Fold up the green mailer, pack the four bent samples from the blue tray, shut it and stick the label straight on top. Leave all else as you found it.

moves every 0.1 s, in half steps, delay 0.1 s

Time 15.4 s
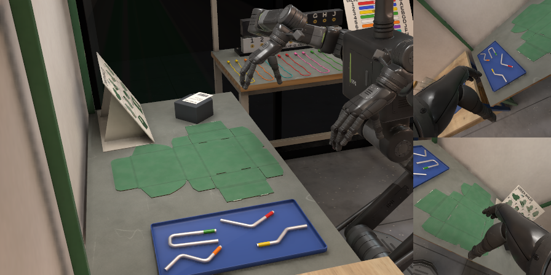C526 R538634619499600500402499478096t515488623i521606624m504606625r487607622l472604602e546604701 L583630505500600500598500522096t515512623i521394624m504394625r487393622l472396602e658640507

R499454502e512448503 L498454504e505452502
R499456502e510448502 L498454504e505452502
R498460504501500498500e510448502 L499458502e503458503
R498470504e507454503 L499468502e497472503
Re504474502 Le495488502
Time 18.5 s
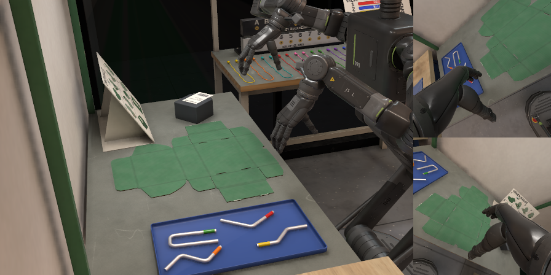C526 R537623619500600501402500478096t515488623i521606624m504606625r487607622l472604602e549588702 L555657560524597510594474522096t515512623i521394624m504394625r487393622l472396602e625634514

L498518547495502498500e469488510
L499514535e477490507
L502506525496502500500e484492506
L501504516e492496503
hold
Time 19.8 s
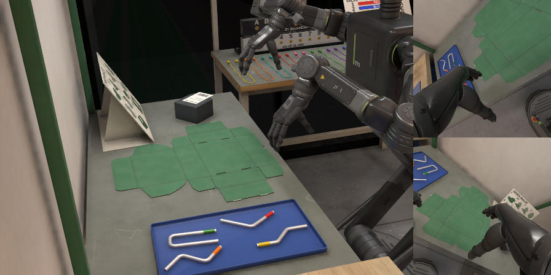C526 R537622619500600501402500478096t515488623i521606624m504606625r487607622l472604602e549588702 L555661569525597506594474521096t515512623i521394624m504394625r487393622l472396602e617631516

hold
R504498502498500499500
R507502499495500496500
R513506495492500490500e499504506
R522512490486502483500e498506508
R530514487482504476500e498510510
R539514483477504469500e497514512
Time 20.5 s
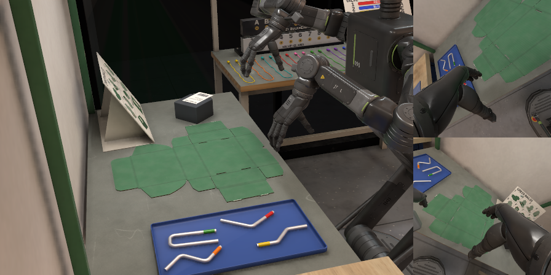C526 R539624617507600495402505479096t515488623i521606624m504606625r487607622l472604602e549588703 L555661569525597506594474521096t515512623i521394624m504394625r487393622l472396602e617631516

R548514478472506461500e497516516
R554510474469508453500e497518516
R562504471465512447500e496524518
R569494470462516439500e496528523
R573480470460520429500e497528530
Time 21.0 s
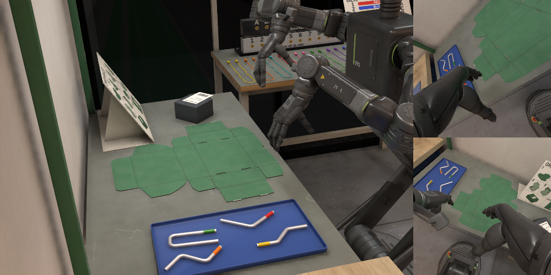C526 R552627610538588472408533480096t515488623i521606624m504606625r487607622l472604602e548593707 L555661569525597506594474521096t515512623i521394624m504394625r487393622l472396602e617631516

R571466471460524420500e498530532
R566450471460530414500e499532530
R558434474462534406500e500536533 Le501500498
R543418478462538395500e502536534
R522404486465540385500e504540539
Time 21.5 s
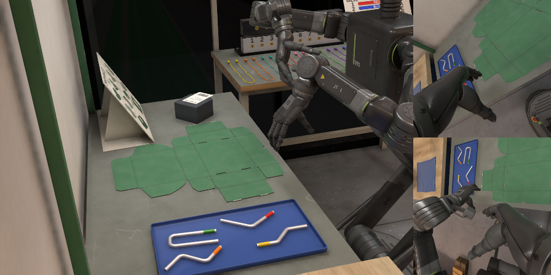C526 R570616601570534437442579478096t515488623i521606624m504606625r487607622l472604602e548600713 L555661569525597506594474521096t515512623i521394624m504394625r487393622l472396602e617631516

R498396495470542378500e506540540
R471394502473542371500e508540541
R442400511476542366500e510538540
R416414521478542360500e512540541
R391432531481542355500e514542542
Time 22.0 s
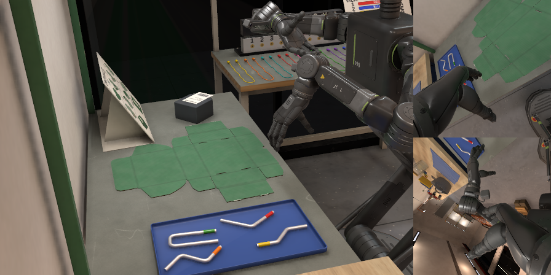C526 R566589598533454417527588462096t515488623i521606624m504606625r487607622l472604602e550608723 L555661569525597506594474521096t515512623i521394624m504394625r487393622l472396602e617631516

R370458539482542351500e516540542
R359486548482542353500
R359516552482542357500
R368544558483544365500
R381566562485544370500 L502498501
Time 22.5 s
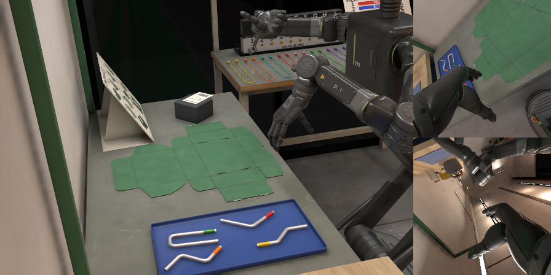C526 R531581608441460430574508433096t515488623i521606624m504606625r487607622l472604602e553616732 L555661569525597506594474521096t515512623i521394624m504394625r487393622l472396602e617631516

R399588568484546376500
R417604572484548381500
R436614576486550386500
R460620578488550391500
R480624583490552397500
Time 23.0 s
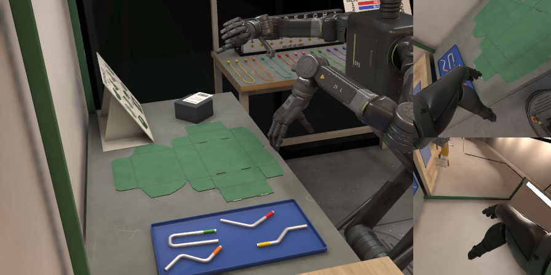C526 R506606625415536461514445418096t515488623i521606624m504606625r487607622l472604602e557619739 L555661569525597506594474521096t515512623i521394624m504394625r487393622l472396602e617631516

R500620581492552406500e514506522
R515614582496552412500
R530606578500550419500
R542596576503548427500
R551582572507546433500
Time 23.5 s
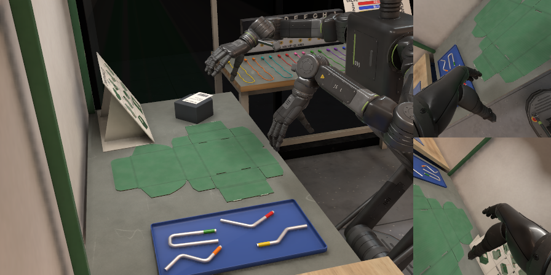C526 R507637646456589487438460433096t515488623i521606624m504606625r487607622l472604602e561621744 L555661569525597506594474521096t515512623i521394624m504394625r487393622l472396602e617631516

R552568568510544441500
R553558562511540448500
R553548557510536454500
R550538549511530461500
R544528542511524467500
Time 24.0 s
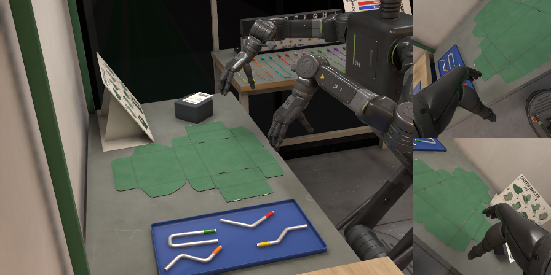C526 R521655662502600500408502460096t515488623i521606624m504606625r487607622l472604602e563622747 L555661569525597506594474521096t515512623i521394624m504394625r487393622l472396602e617631516

R539520535510520474500
R531514528509516480500
R524508520507512485500
R515504511504508491500
R506500505
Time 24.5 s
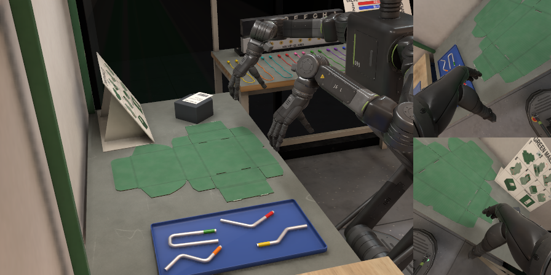C526 R531661671524597505406524477096t515488623i521606624m504606625r487607622l472604602e564622749 L555661569525597506594474521096t515512623i521394624m504394625r487393622l472396602e617631516

hold
R502498501
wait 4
R503496499
R504496500
hold
hold
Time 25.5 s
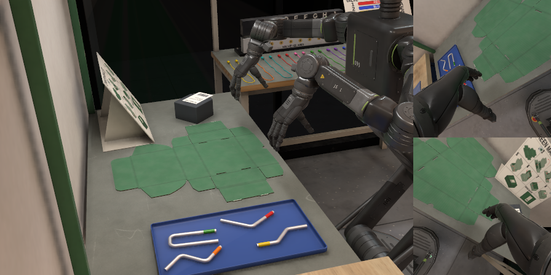C526 R532661671526597505406526479096t515488623i521606624m504606625r487607622l472604602e564622749 L555661569525597506594474521096t515512623i521394624m504394625r487393622l472396602e617631516

hold
Lt514510496i501493497m500488497r499487495l497495497
Lt513518492i502494498m500486496r498487495l496496498
Lt512518491i502494498m500486496r497487494l496497498
Lt512511492i502494497m501487494r498487493l497496497
Lt513506494i501495497m501487494r498488492
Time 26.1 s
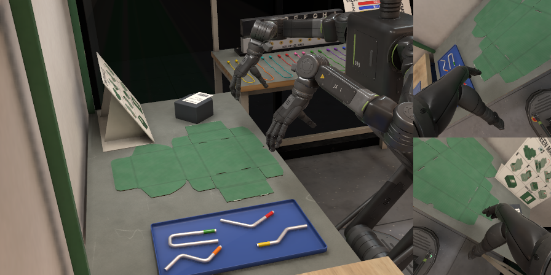C526 R532661671525597505406526479096t515488623i521606624m504606625r487607622l472604602e565622749 L555661569525597506594474521096t530528616i523388622m504378621r485378616l468392600e617631516

Lt511504495i501494497m500487493r499488492l499495496
Lt508501497m500490494r499489491l499496496
Lt508500498i500494497m500492495r499491493l499496496
Li500495497m500494497r499494495l498495495
Lt506500499i500495497m500496498l498494494
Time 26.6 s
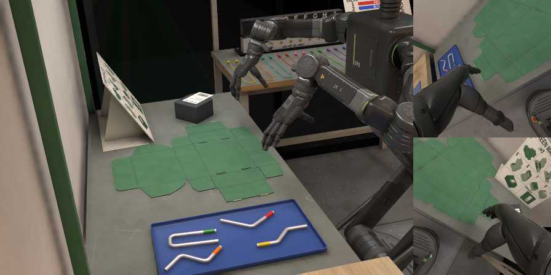C526 R532661671526597505406526479096t515488623i521606624m504606625r487607622l472604602e565622749 L555661569525597506594474521096t547532610i524383619m505360611r483359602l465385594e617631516

Lt508500497i501495497m500496498r500500499
Lt511500496m500496498r500500499
Lt512501494i501495497m500496498r500500499
Lt511500494i500495496m500496497
Lt513501492i500495497m500496497
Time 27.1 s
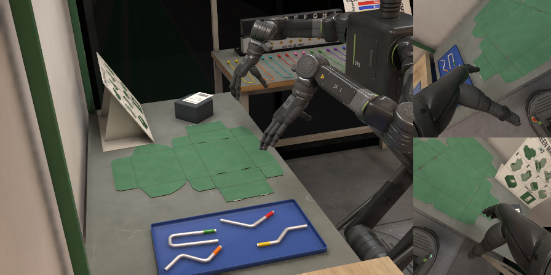C526 R532661671525597505406526479096t515488623i521606624m504606625r487607622l472604602e565622749 L555661569525597506594474521096t562529606i525378616m504353608r483358600l464380588e617631516

L503498499t511500492i500495496m500496496
Lt510500493m500497497
Lt510500492i501495496m500498498
Lt509498494
Lt511497492
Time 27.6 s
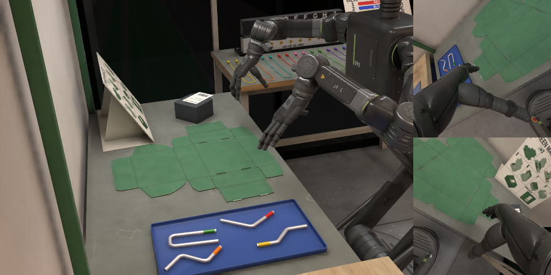C526 R532661671525597505406526479096t515488623i521606624m504606625r487607622l472604602e565622749 L555661569525597506594474521096t580528595i525375614m504348603r483358600l464380588e617631516

Lt511497491i500495496
Rt502509501i501507497m500514496r499513495l497505497 Lt510497491
Rt503517503l496504498 Lt510497490i500495496
Rt504528503i501507497m500514495r499511496l496503498 Lt509496489i501495496
Rt503528501i501506497m500508497r499504498l497504497 Lt509496490
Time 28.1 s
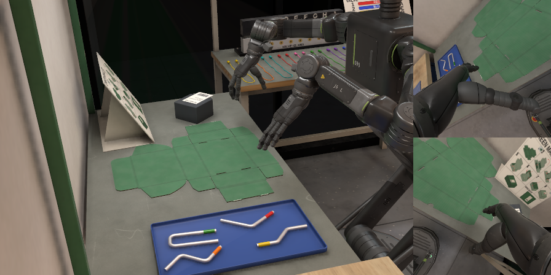C526 R532661671525597505406526479096t517500625i522610623m504619622r487619617l469608600e565622749 L555661569525597506594474521096t597522581i525372612m504348603r483358600l464380588e617631516

Rt503523499i501506497m500506499 Lt507497491i501495496
Ri500506497m500504499l499505496 Lt505497493i500495496
Rm500504499l499504496 Lt507496489i500495496
Ri500506497m500504499l499504496 Lt506496490i500495496
Rm500504499l498505495 Lt505496492i500496496
